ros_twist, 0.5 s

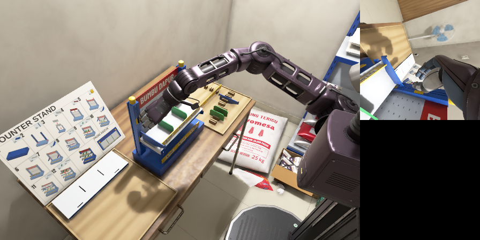R 632 81 265, 56 -6 -83, 10 99 0, 14, tips 13 26 105, 18 52 105, 4 52 105, -11 53 103, -23 55 92. Base. Camera 291 555 873, 30 -63 -72, -90 -44 0

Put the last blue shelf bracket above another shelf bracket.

twist: {linear: {x: -0.078, y: -0.190, z: 0.005}, angular: {x: 0.00, y: 0.12, z: 0.02}}
gripper: {position: 0.014}
thumb: {thumb_x: 0.000, thumb_y: 0.000, thumb_z: 0.000}
index: {index_x: 0.000, index_y: 0.000, index_z: 0.000}
middle: {middle_x: 0.000, middle_y: 0.000, middle_z: 0.000}
ring: {ring_x: 0.000, ring_y: 0.000, ring_z: 0.000}
little: {little_x: 0.000, little_y: 0.000, little_z: 0.000}
cmd_vel: {linear: {x: 0.000, y: 0.000}, angular: {z: 0.000}}
